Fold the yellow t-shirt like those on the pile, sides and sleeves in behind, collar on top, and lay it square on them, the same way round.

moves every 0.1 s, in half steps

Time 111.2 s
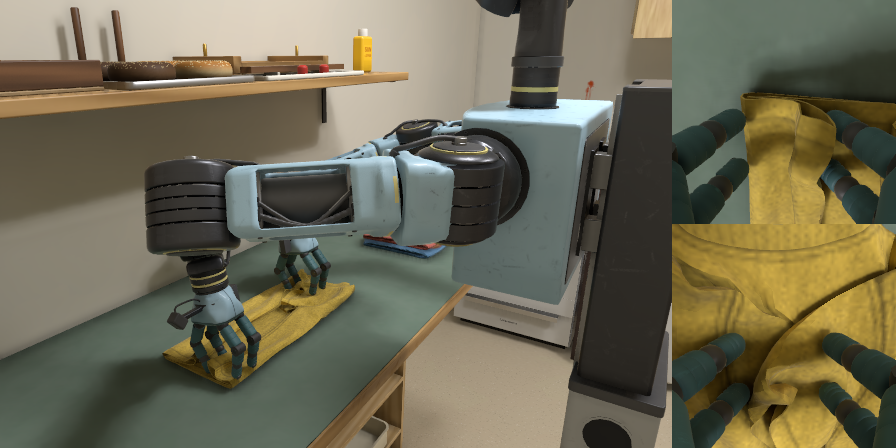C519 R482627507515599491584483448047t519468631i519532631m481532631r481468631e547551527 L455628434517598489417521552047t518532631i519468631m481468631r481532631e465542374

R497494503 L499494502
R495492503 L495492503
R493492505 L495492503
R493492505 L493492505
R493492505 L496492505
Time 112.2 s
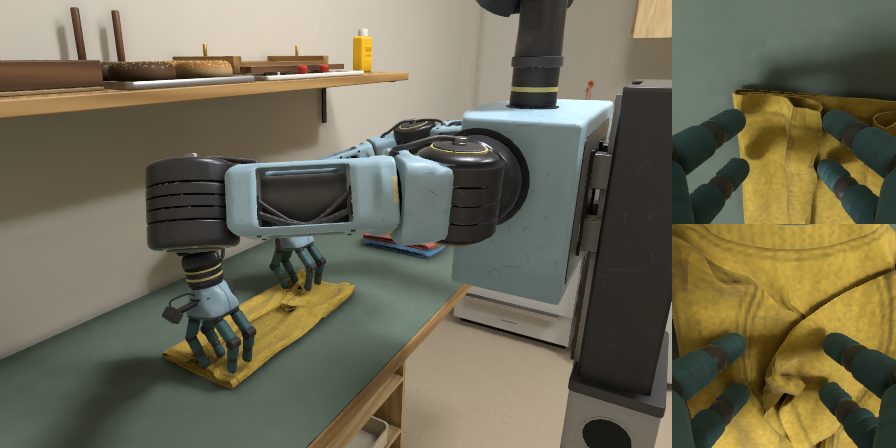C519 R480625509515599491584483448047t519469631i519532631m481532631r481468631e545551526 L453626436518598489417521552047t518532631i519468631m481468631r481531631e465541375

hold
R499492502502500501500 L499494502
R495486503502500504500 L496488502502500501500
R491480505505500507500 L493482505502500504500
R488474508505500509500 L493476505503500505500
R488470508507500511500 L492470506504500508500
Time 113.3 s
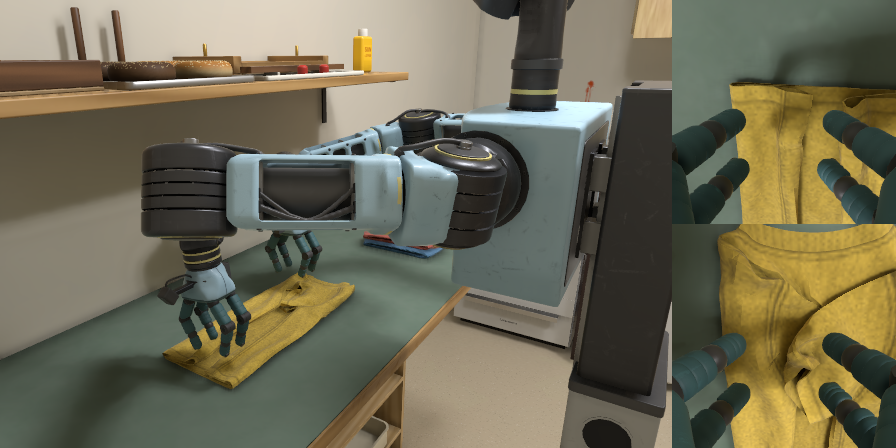C519 R476616511504600498585495447047t519469631i519532631m481532631r481469631e548545530 L450618437511599493416513552047t518532631i519468631m481468631r481531631e466537371

R516460515510500516500 L503462487508500512500
R520462519510500516500 L502464481509500515500
R522462523509500515500 L505464478509500515500
R525464523509500515500 L505466475509500515500
R525468526508500512500 L506470474509500515500
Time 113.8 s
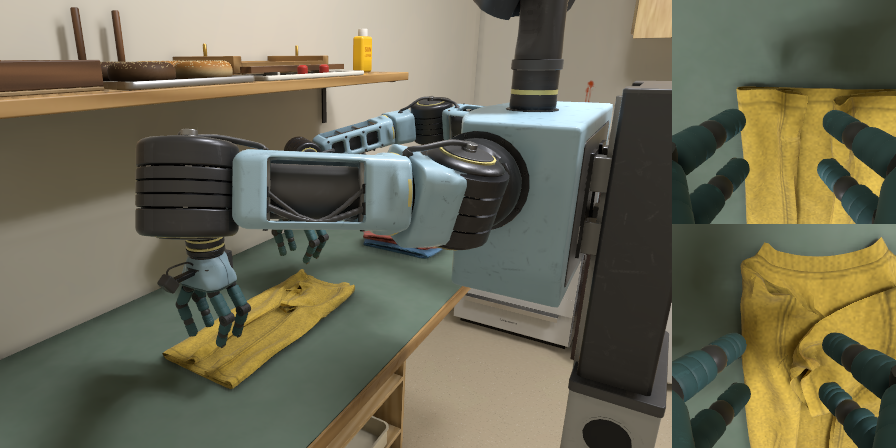C519 R479608515492600505585509448047t519469631i519532631m481532631r481469631e555539536 L450611433501600499415501553047t518532631i519468631m481468631r481531631e468534362

R525472523508500512500 L506472474508500512500
R525478520507500511500 L506478477507500511500
R520482516 L508482481505500509500
R516488513503500505500 L507488488
L506492492502500504500
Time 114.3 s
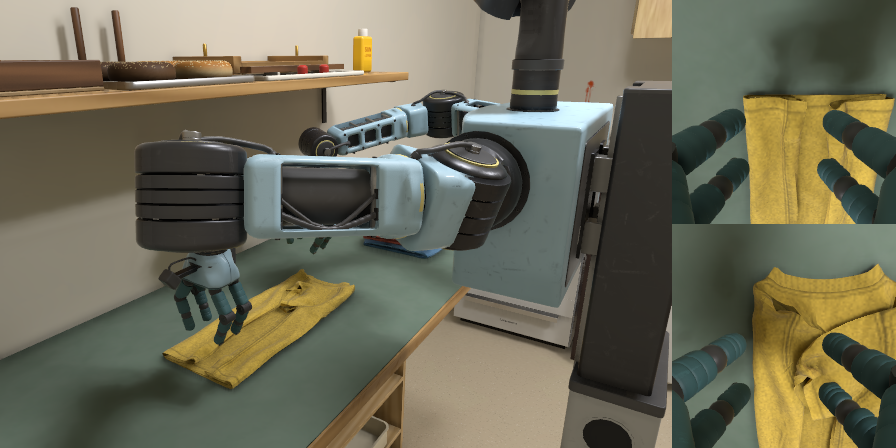C519 R483604519486599509584517448047t519469631i519532631m481532631r481469631e562537541 L450607429493600504415492552047t518532631i519468631m481468631r481531631e471533354

L503496497
R503498500 L501498498
hold
hold
R503498500
R505498504 L505498504 B500501501
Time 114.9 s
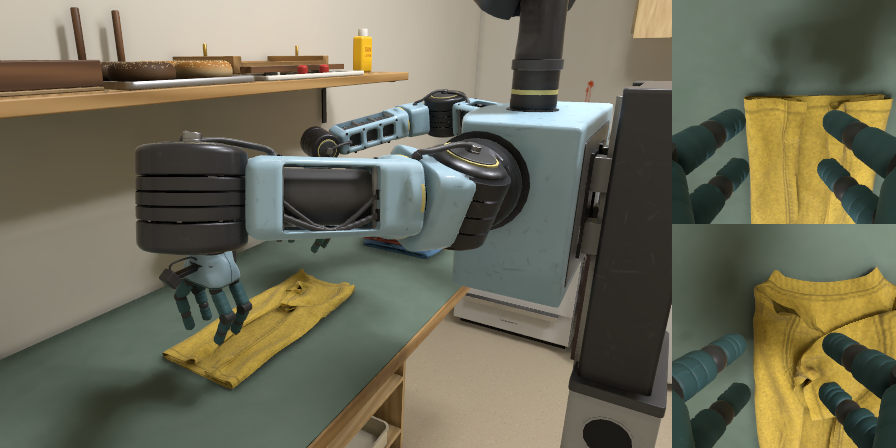C519 R483604519485598509584517448047t519469631i519532631m481532631r481469631e562536541 L450606429493600504415491553047t518532631i519468631m481468631r481531631e471533354

R511500509500502500500 L505498509500502500500 B500502503
R514500514 L507500516 B500503505
R522500521500504500500 L509500523500504500500 B501505507
R527498527500504500500 L513500531500504500500 B501506510
R533498532500506500500 L514498540500506500500 B501508512
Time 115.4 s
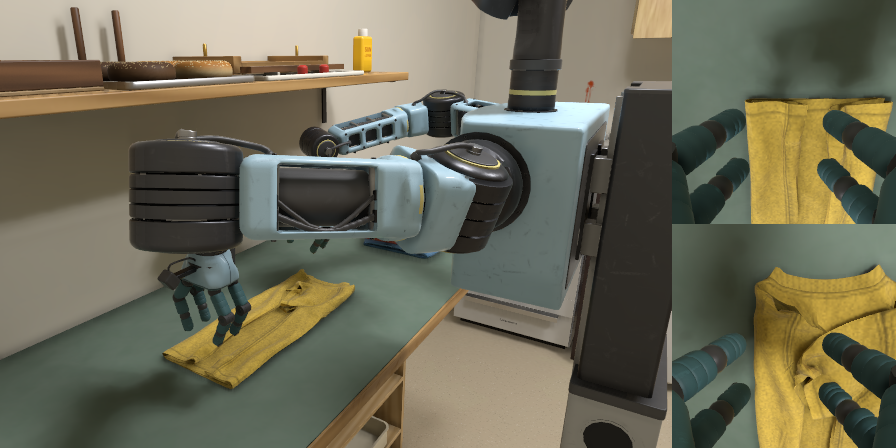C519 R483604519485598509584517449047t519469631i519532631m481532631r481469631e562537541 L450606428493600504415492552047t518532631i519468631m481468631r481531631e470533353

R538498539500508500500 L518498548500506500500 B500509514
R546498545500508500500 L521498553502508501500 B501510515
R550498549500510500500 L523498560502510501500 B501511517
R555500555500510500500 L525498567502510501500e482488563 B501512519
R559500561500510500500 L527500574500510500500 B501513520
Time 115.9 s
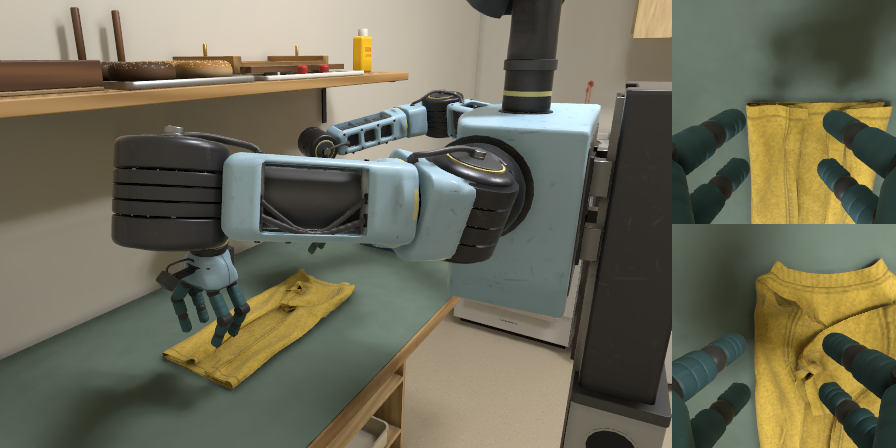C519 R482604518485598509584518449047t519469631i519532631m481532631r481469631e561537540 L450606427492600504415491552047t518532631i519468631m481468631r481531631e468532351

R563498565500512500500 L529500578500510500500 B501513521
R568498568501512498500 L531500582500512500500 B501514522
R571500571501512498500 L530498586502512501500 B501515523
R573500572501512498500 L532498588503514500500 B501516524
R573500575500514500500 L532498591503514500500 B501516525
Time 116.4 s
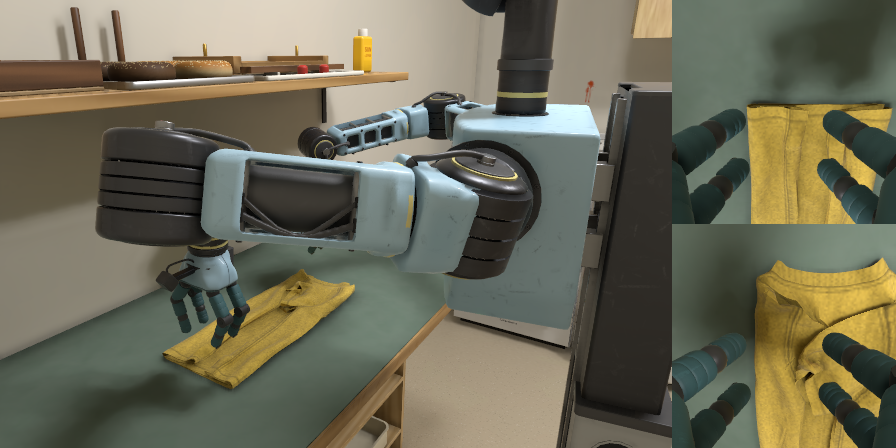C519 R482604517485598509584518449047t519469631i519532631m481532631r481469631e562537538 L450606426492600504415491551047t518532631i519468631m481468631r481531631e465531351

R573498575500514500500 L534500592501514498500 B502516525
R575498576500514500500e584500511 L535500593500514500500 B502516525
R575500576501514498500 L535498593502514501500 B501516525
R575500576501512498500 L534500592502514501500 B501516524
R574498573501512498500 L535498587502512501500e502504587 B501515524
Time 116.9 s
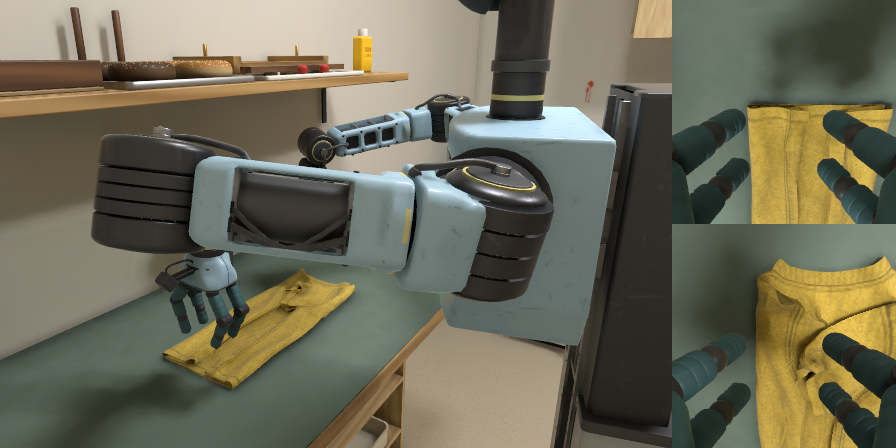C519 R481604517484598509584518449047t519469631i519532631m481532631r481469631e563538533 L450606426493600504415492552047t518532631i519468631m481468631r481531631e465532351

R573498572500512500500 L532498588502512501500e505504586 B501515523
R570500570498512499500 L531498585502512501500e507502580 B501514522
R567500567498512499500 L530500581502512501500 B501514521
R563498562501512498500 L528500577503512500500 B501513520
R559498558501512498500 L526500570501510498500 B501512519
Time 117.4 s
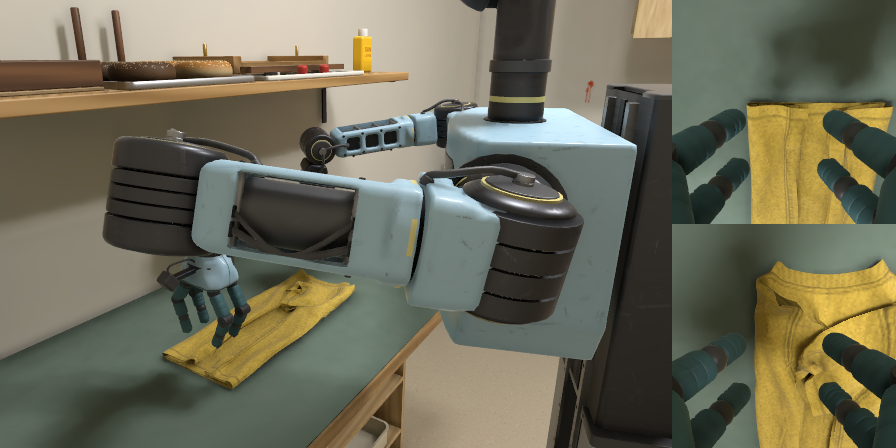C519 R482604518485598508584517449047t519469631i519532631m481532631r481469631e565541526 L450606427492600504415491551047t518532631i519468631m481468631r481531631e467533351

R554498551501510498500 L525498564501510498500 B501511517
R548498549500510500500 L522498559502508501500 B501510516
R544498544500508500500 L520498552502508501500 B501509513
R539498537 L517498545502506501500 B501507511
R533498532501506498500 L515498538500506500500 B501506509
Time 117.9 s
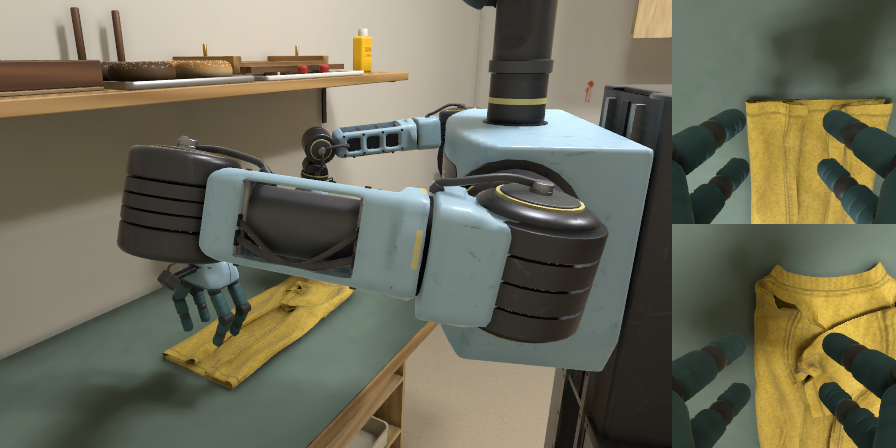C519 R482604519485599508584517449047t519469631i519532631m481532631r481469631e567543520 L450606428493600504415492552047t518532631i519468631m481468631r481531631e469534352

R527498524 L512498530 B500504508
R519498518 L508500522502504501500 B500503506
R512498510502502501500 L506498512502502501500
L505498507
hold
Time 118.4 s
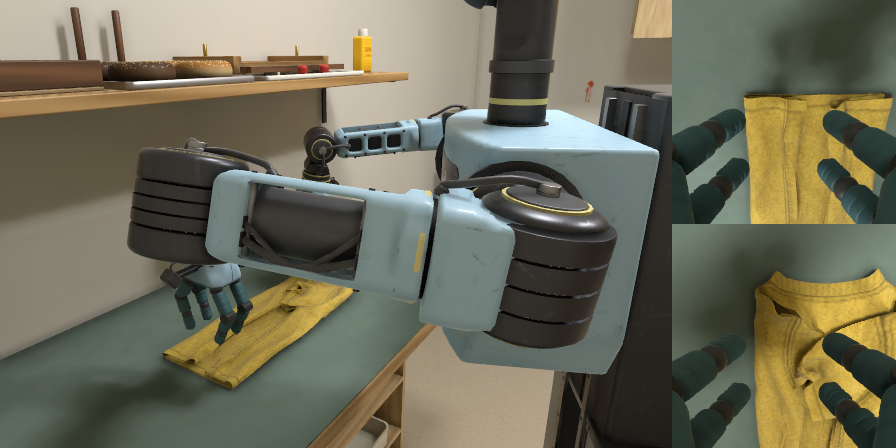C519 R483604520485598509584517448047t519469631i519532631m481532631r481469631e568543518 L451606429493600504415491552047t518532631i519468631m481468631r481531631e470535353

R503498500
hold
hold
R496498492500496500500t500498500i500501500m500501500r500498500 L503500497500496500500t500501500i500499500m500499500r500502500
R491498485501492498500 L503502497501492498500
R485498477500488497500 L504504498503488500500
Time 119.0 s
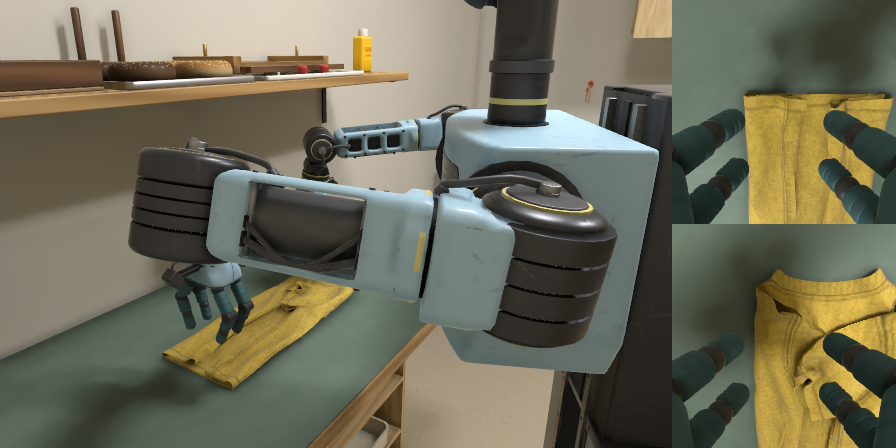C519 R483604519485598509585517450048t519467631i519532631m481532631r481468631e568543518 L451606430493600505414492550048t518532631i519468631m481468631r481532631e470535353

R482498472500484497500 L501504498503484500500i500499500m500499500
R477496468500482497500 L503506497503482500500
R474498466500480497500 L504506498504480498500
R472498462500478497500 L504506498504478498500
R470498458501474496500 L504508498504476498500
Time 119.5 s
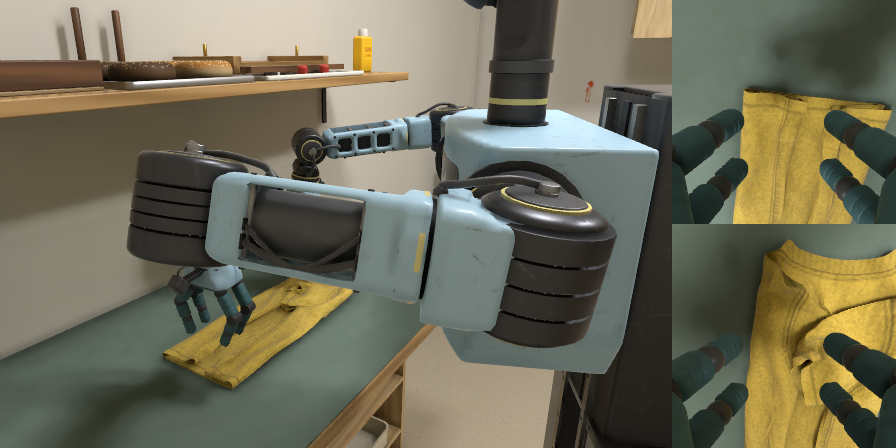C519 R478604513486599507591515461049t519467631i519532631m481532631r481467631e562542519 L451608430493600506408491539049t518532631i519467631m481467631r481533631e470536353

R467498455501472496500 L504508498504472498500
R464498453501472496500 L504510498504472498500
R462500451499470494500 L504510498505470497500
R460500447499468494500 L504510498505468497500
R459500446499466494500 L504510498507466498500
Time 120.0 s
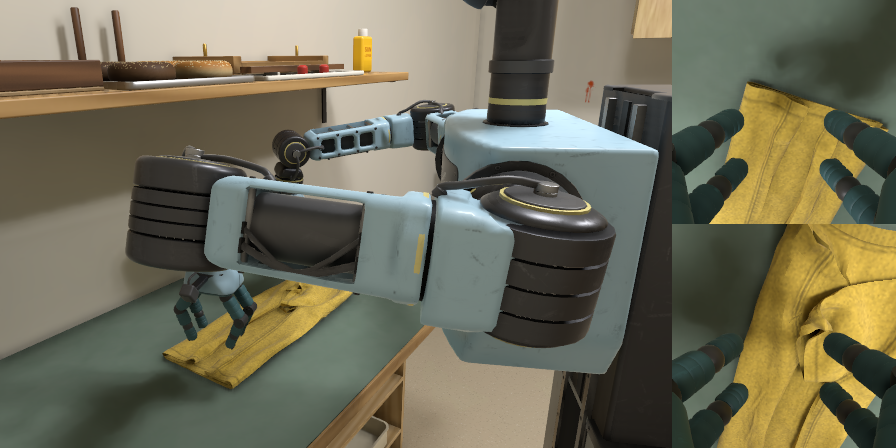C519 R471604505489599505597512478049t519467631i519532631m481532631r481467631e552541519 L451610430493600507403492522049t518533631i519467631m481467631r481533631e470536352

R457500442499466494500 L504512498507466498500
R457502442499466494500 L504512498507466498500
R456502441499464494500 L504512498505464497500
R454504439499464494500e427490482 L504512498505464497500
R452504438499462494500e427488479 L504512498505462497500
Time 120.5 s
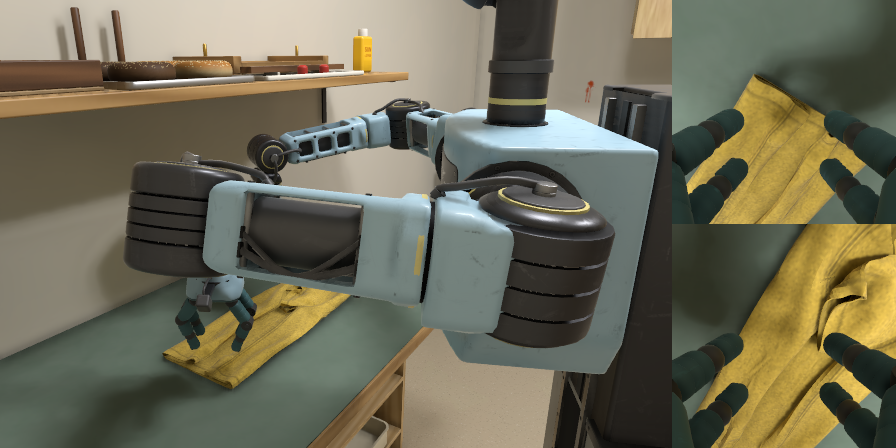C519 R462605493493600502600507504049t519467631i519532631m481532631r481467631e539539517 L452612430493599510400493496049t518533631i519467631m481467631r481533631e470538352

R451506437501462496500 L504512498507462498500
R451508437501462496500 L504512498507462498500
R451508437499462494500 L504512498507462498500
R451510437499462494500 L504512498505462497500
R452512435499462494500 L504512498505462497500
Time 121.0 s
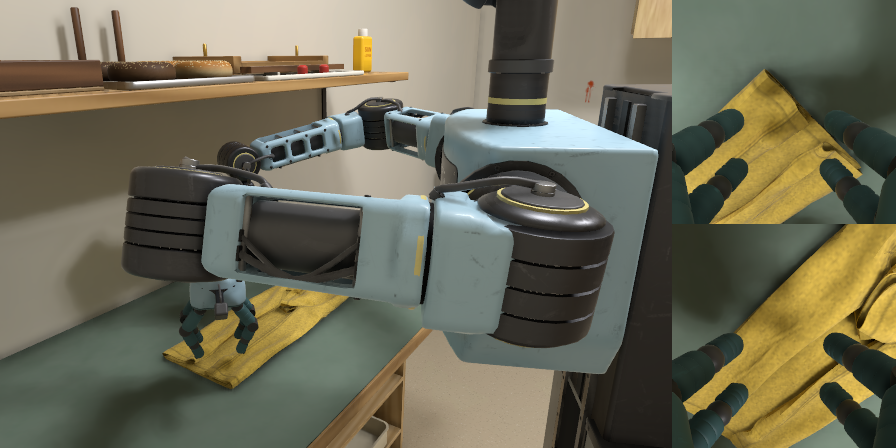C519 R453606483496600501596503526049t519467631i519532631m481532631r481467631e524538512 L452615430492599512404495473049t518533631i519467631m481467631r481533631e469538351

R454514436499462494500 L504512498505462497500
R458516435501462496500 L504512498507464498500
R461516434501464496500 L504512498507464498500
R463518434501464496500 L504512498507464498500
R465520435499464494500 L504512498507464498500
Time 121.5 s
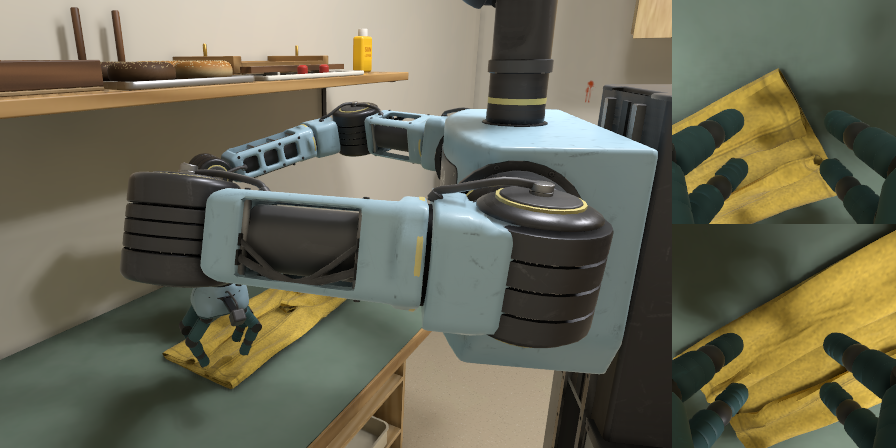C519 R443610469501600501586499552049t519467631i519532631m481532631r481467631e512540504 L453618430491599513415499448049t518533631i519467631m481467631r481533631e469539351

R467522437499466494500 L504512498505466497500
R468522438499466494500 L504510498505466497500
R468522441501468496500 L506510499505468497500
R470524442501470496500 L506510499505470497500
R472524446500470497500 L504510498504472498500
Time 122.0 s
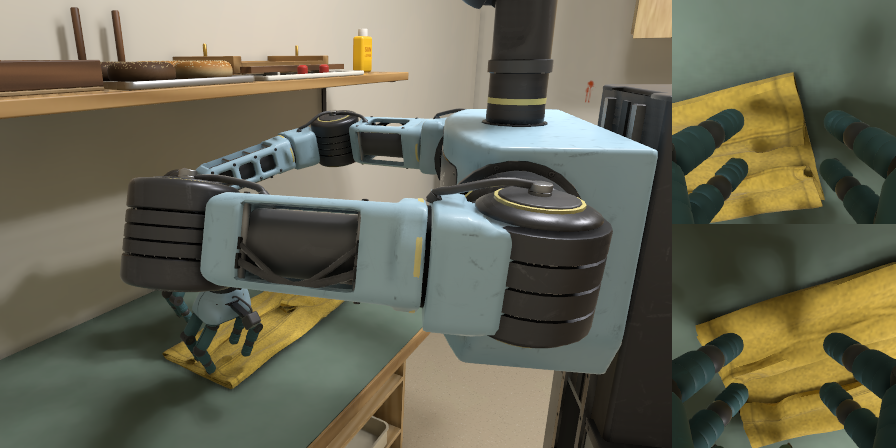C519 R437615458505600502572495569049t519467631i519532631m481532631r481467631e502542493 L453620430490598515428503431049t518533631i519467631m481467631r481533631e469540351

R475524449500472497500 L504508498504472498500
R477524453500474497500 L504508498504474498500
R478522454500476497500 L504506498504476498500
R480522458500478497500 L504506498504478498500
R482520462500480497500 L504506498504480498500
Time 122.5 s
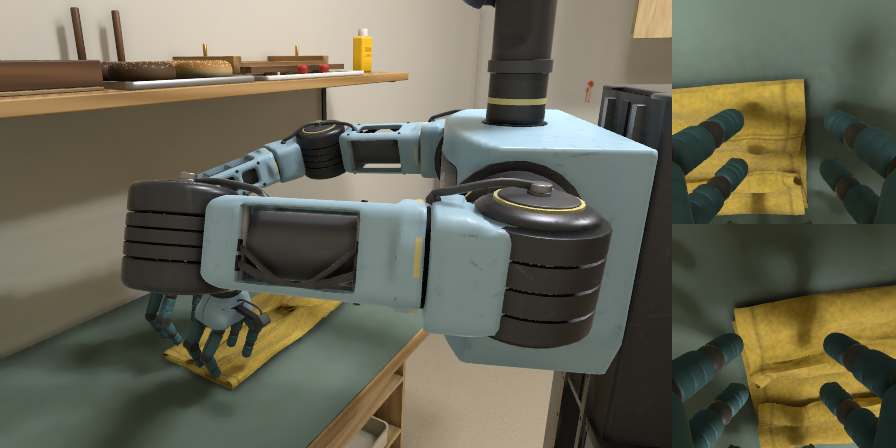C519 R432620449507600502559494580049t519467631i519532631m481532631r481467631e495546483 L454622430488598515441505420049t518533631i519467631m481467631r481533631e469541351

R485518467501482498500 L504506498503482500500
R489516473501486498500 L503504497503486500500
R492510481500490500500
L501500498
hold
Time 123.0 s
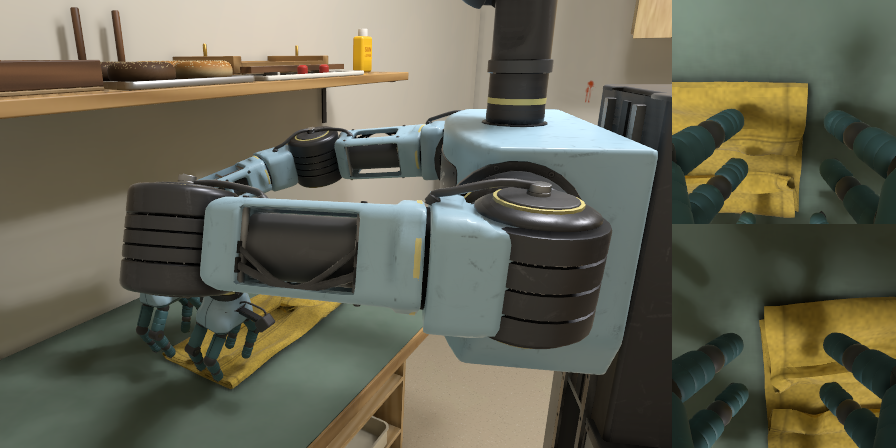C519 R430622445508600503553493585049t519467631i519532631m481532631r481467631e492548477 L454622430488598516447507415049t518533631i519467631m481467631r481533631e469541350

L503500500500498500500
hold
hold
hold
R501508498 L501506498500500497500
R503516500 L501514498497502495500
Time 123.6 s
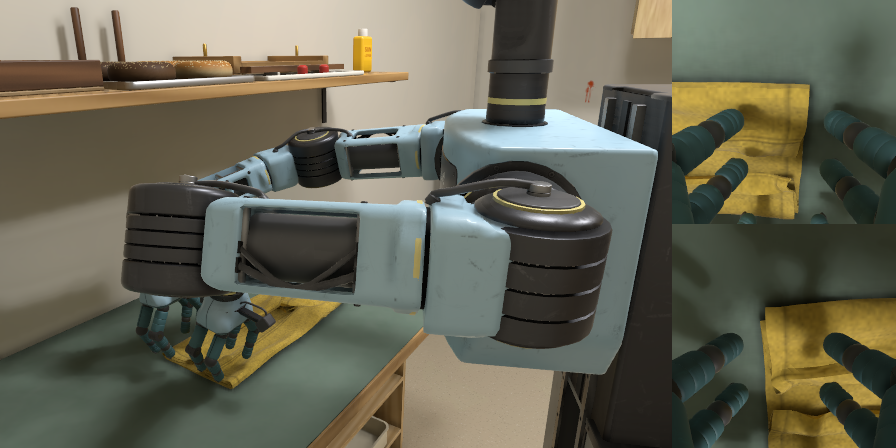C519 R430623445508600503553494585049t519467631i519532631m481532631r481467631e492548477 L454623430488598515448507415049t518533631i519467631m481467631r481533631e469542351

R503522500 L500522500496502492500
R503524500 L500524500495502491500
R501524498 L500524500495500491500
R503522497 L501520498495500493500
R503518497 L501516498495500493500
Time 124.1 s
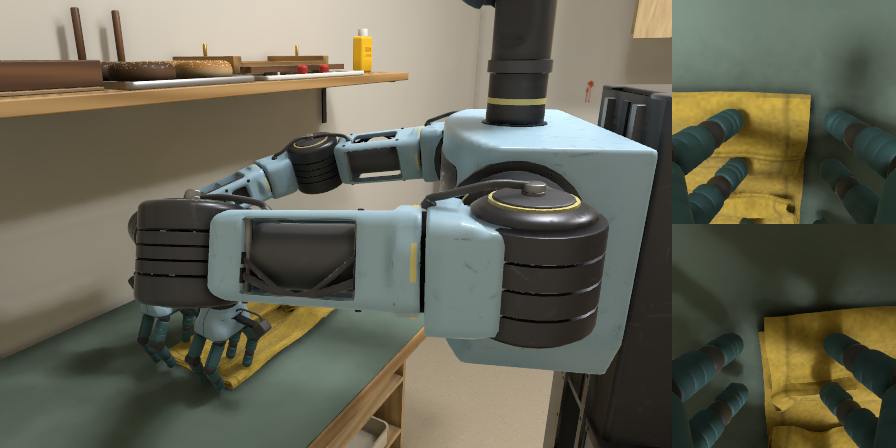C519 R430628445508600503553494585049t519467631i519532631m481532631r481467631e492551476 L453628431494599512447507415049t518533631i519467631m481467631r481533631e470546353

R504514498 L501514498
R503510500 L501510498
L501506498498500499500
L501504498
hold
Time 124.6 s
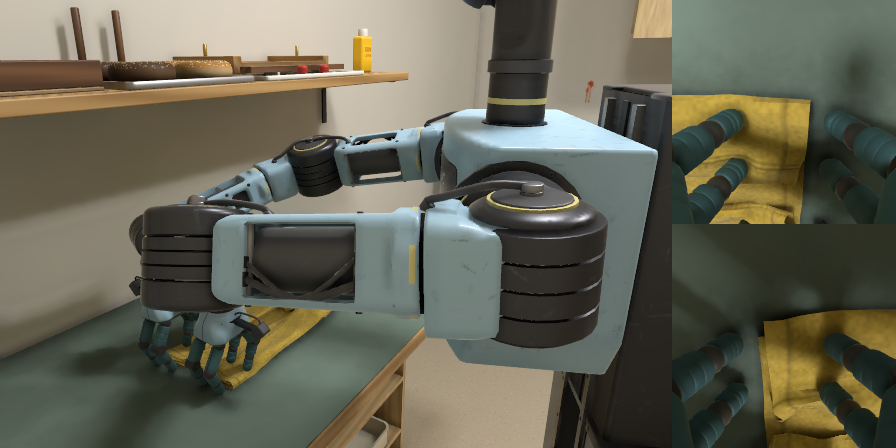C519 R430629445508600503553494585049t519467631i519532631m481532631r481467631e492552475 L453629431496599510448507415049t518533631i519467631m481467631r481533631e471547355

hold
hold
R503500500t500505500i500495500m500495500r500505500 L503500500t500495500i500505500m500505500r500495500
R505500504 L505500504
R506500505t500505500i500495500 L506500505m500505500r500495500
R508500506t500506500i500494500m500495500r500505500 L508500506t500495500i500505500m500505500r500494500
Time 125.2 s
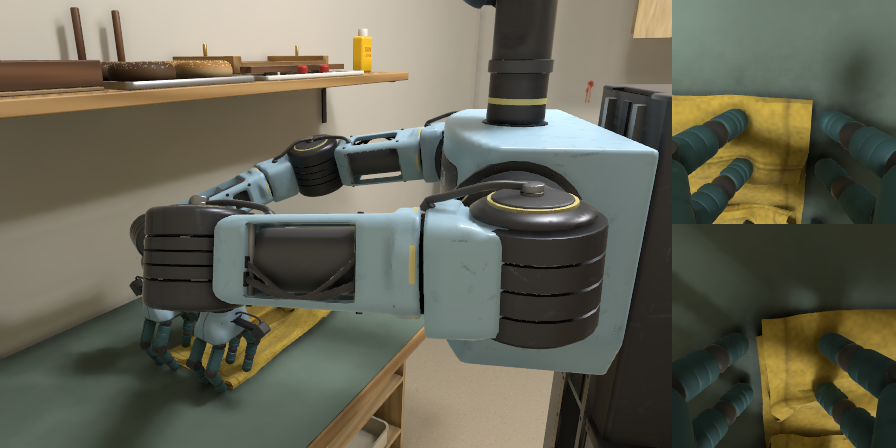C519 R430629446508600503553494585042t519471631i519529631m481529631r481471631e492552476 L454629431496599510448507415042t518529631i519470631m481471631r481529631e471547355

R508500506i500494500m500495500r500505500 L506500505t500495500i500505500m500505500r500495500
R508500506t500506500i500494500 L505500507t500495500i500505500m500505500r500494500
R506500508t500506500i500494500m500495500r500504500 L505500507t500495500i500505500m500505500r500494500
R506500508t500506499i500494499m500496500r500504500 L506500508t500495500i500505500m500505500r500494500
R508500506t500506499i500494499m500496500r500504500 L508500506t500495500i500505500m500505500r500494500
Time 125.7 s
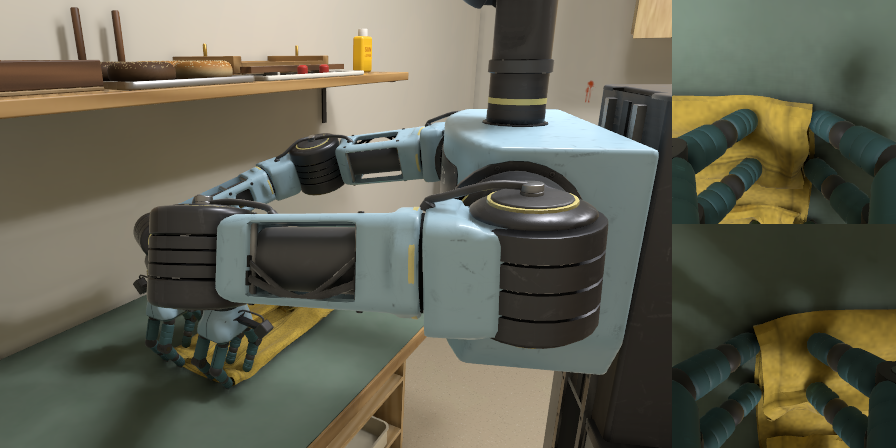C519 R431630447508600503553494585027t519479631i519522631m481522631r481477631e493552477 L455629432496599510448507415029t518522631i519476631m481478631r481521631e471548356

R506500505t500506500i500494500m500496500r500504500 L506500505t500495500i500505500m500505500r500494500
R506498505m500496500r500504500 L506500505t500495500i500504500m500505500r500494500
R506498505t500504500i500496500m500496500r500504500 L506500505t500495500i500504500m500505500r500494500
R506500505t500505500i500495500m500496500r500504500 L506500505t500495500i500504500m500505500r500494500
R508500506t500505500i500494500m500496500r500504500 L506502505t500495500i500504501m500505500r500494500
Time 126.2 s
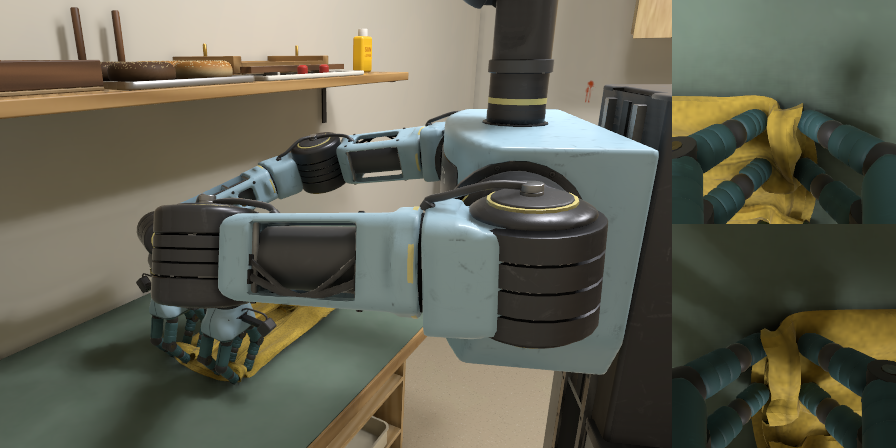C519 R432629449508600503553494585014t519486631i519516631m481517631r481482631e494551479 L456629434496599510448507415016t518515631i519483631m481485631r481513631e472548358

R508500506t500505500m500496500r500504500 L505502507t500495500i500504501m500505500r500494500
R508500506t500505500i500494500m500496500r500501500 L505502507t500495500i500504500m500505500r500494499
R505500507t500505500i500494500m500496500r500499500 L508502506t500495500i500505500m500505500r500494499
R505500507t500506499m500496500r500498500 L506502505t500494500i500505500m500506500r500493499
Rt500505499i500494499m500501500 L505502504t500494499m500506499
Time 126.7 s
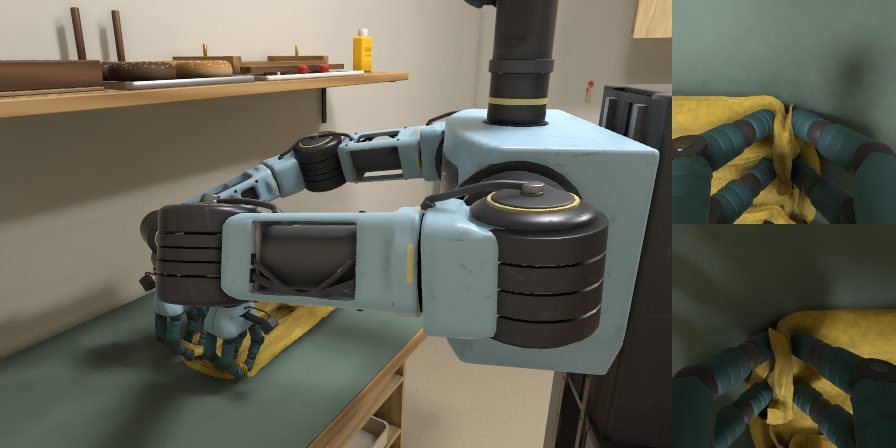C519 R433629450508600503553494585004t519490632i519511632m481512631r481483631e494551480 L456629435496599510448507415005t518509632i519488631m481489632r481508632e472548359

R505502504t500502499i500493499 Lt500493499i500504500m500507499r500493499
Rt500503499i500497499m500499500r500501500 Lt500498499i500505500m500508499r500497499
Rt500514494i500482491m500483493r500516494 Lt500493497i500508497m500511496r500489495
Rt500524487i500469480m500469483r500531484 Lt501482490i500524487m500527485r500473484
Rt500530480i500461469m500463473r500538475 Lt501472483i500536475m500538472r500460471
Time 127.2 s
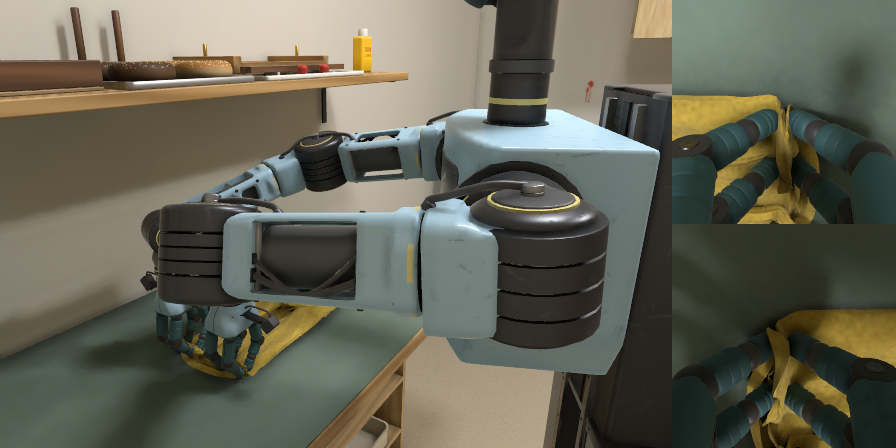C519 R433629450508600503553494585002t519490632i519509632m481506629r481489629e495551481 L457629436496599510448507415002t518508632i519490631m481491633r481508633e472548359

Rt500530480i500461469m500467475r500534477 Lt501470481i500539471m500541467r500457466
Rt500530481
Rr500533477
hold
R504500501 L503500500
R505494504 L505496504
R506490508 L508490506
R508482512499500502500e504484514 L510484510499500502500
R511476514 L511478514
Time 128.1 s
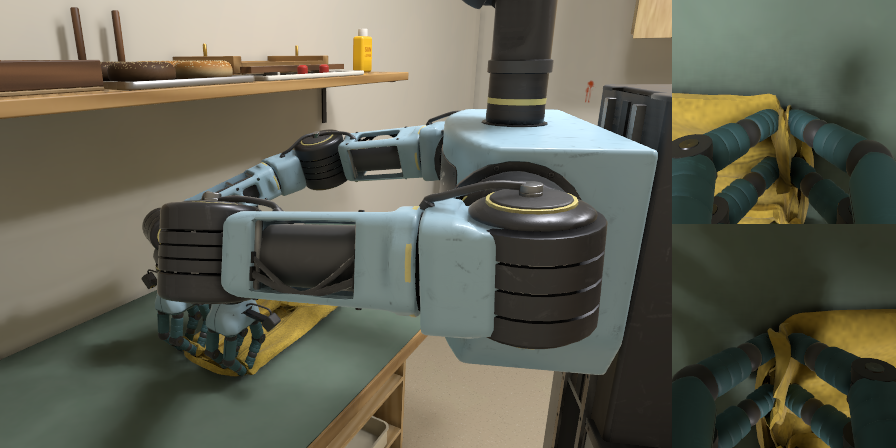C519 R433629451508600503553494585001t519491632i519508631m481506629r481489629e495550482 L457629436496599510448507415001t518507632i519490631m481491633r481508633e473548360

R515472517496500502500 L515474517496500502500
R516468518 L516470518
R516468518496500502500 L516466518496500502500
R515464520 L515464520496500502500
R516464521496500502500 L515464520
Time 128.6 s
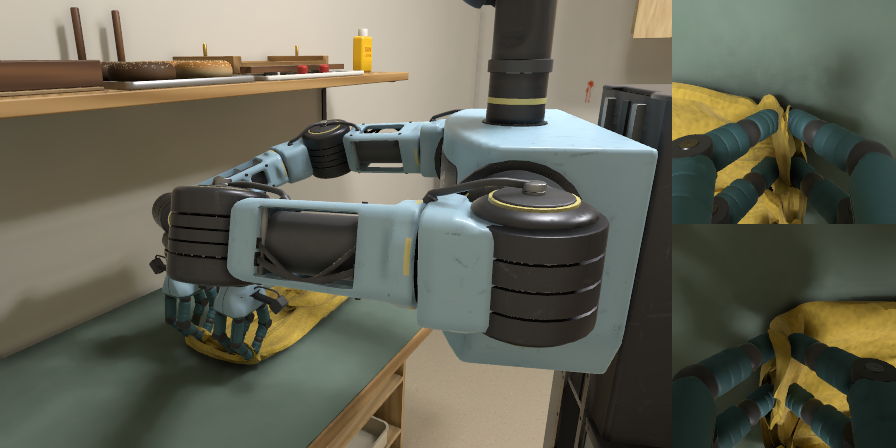C519 R436623455506600500552496585001t519491632i519508631m481506629r481489629e498546488 L460623440495600508447504415001t518507632i519490631m481491633r481508633e474545364

R516464521 L515466520497500503500
R515466520496500502500 L515466520497500503500
R515468520 L516468518497500503500
R515470517 L515470517496500502500
R511472514499500502500 L514474514
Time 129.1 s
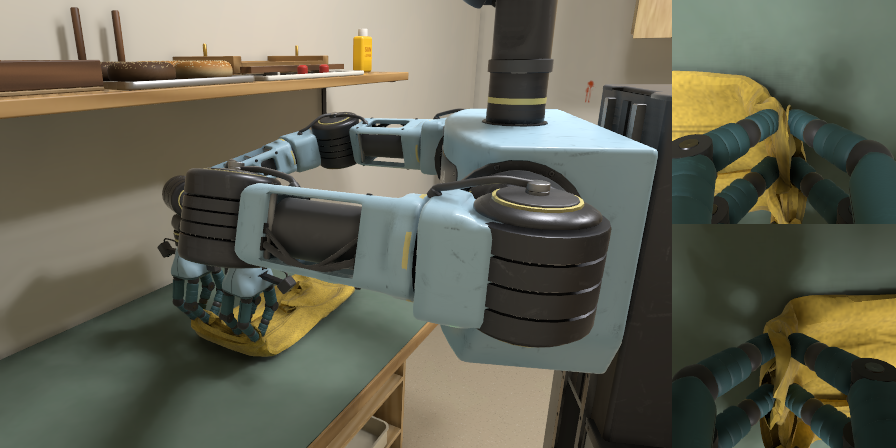C519 R439617459505600498552499585001t519491632i519508631m481506629r481489629e502543494 L462617444493600506447501415001t518507632i519490631m481491633r481508633e476542368

R510476510 L511478512
R508482509499500502500 L508482509499500502500
hold
hold
hold
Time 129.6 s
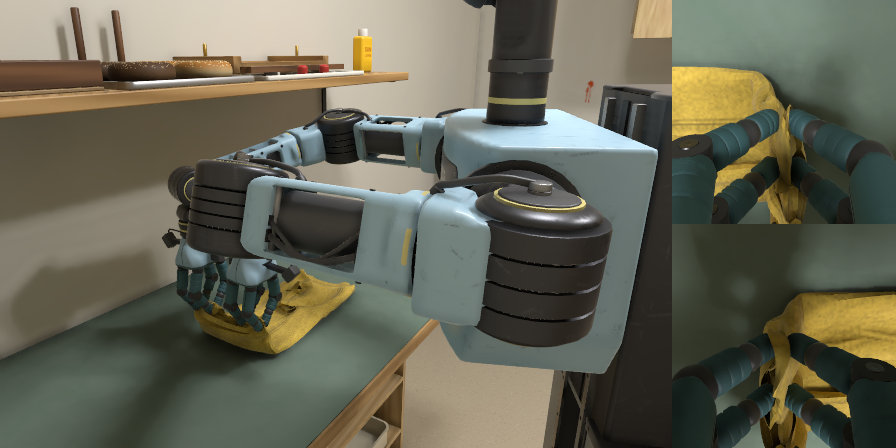C519 R440613461504600497553500585001t519491632i519508631m481506629r481489629e504542497 L463613447493600504447500415001t518507632i519490631m481491633r481508633e477541370

hold
hold
hold
R503498497
R501498496 L504498495
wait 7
R504494501 L503494500
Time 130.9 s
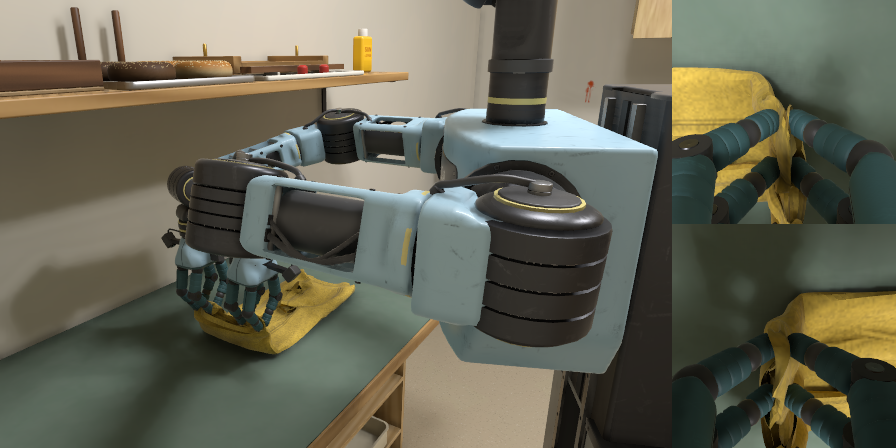C519 R440613461504600497552500585001t519491632i519508631m481506629r481489629e504542496 L463613446493600504447500415001t518507632i519490631m481491633r481508633e477540370

R506488502 L505488504
R508480506 L508480506
R511474509 L511474509
R513468513 L511470512
R511464514 L511466514
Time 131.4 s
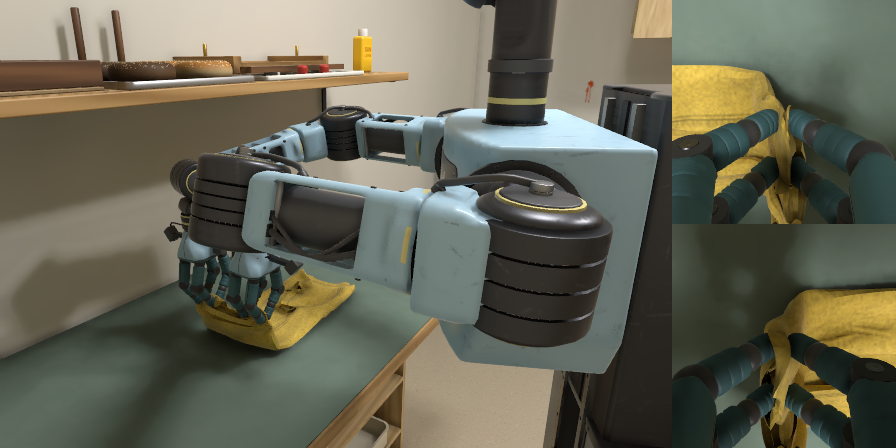C519 R441610463504600497553500585001t519491632i519508631m481506629r481489629e506540498 L464610448493600504447500415001t518507632i519490631m481491633r481508633e478539371

R513462516 L511464514
R513462516 L514464514
R511464514 L513464513
R513468513 L513466513
R510472510 L510470510
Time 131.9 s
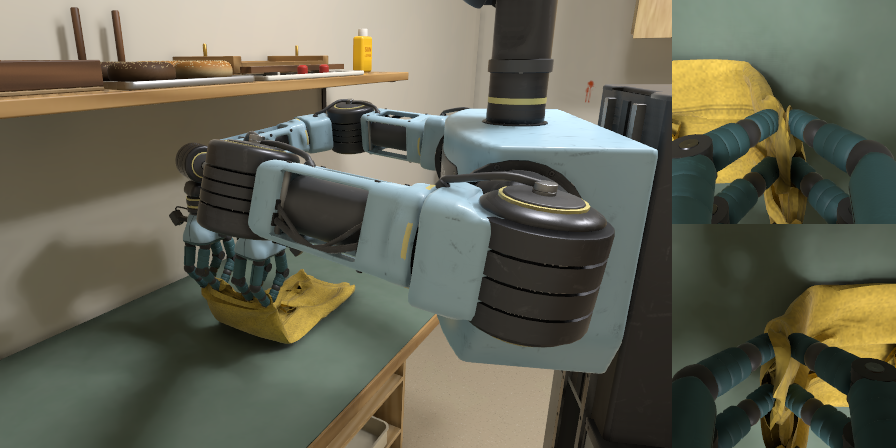C519 R443603466504600497553500585001t519491632i519508631m481506629r481489629e509538501 L466603451492600504447500415001t518507632i519490631m481491633r481508633e480536373

R508476509 L509476508
R506484505
hold
L503496500
hold
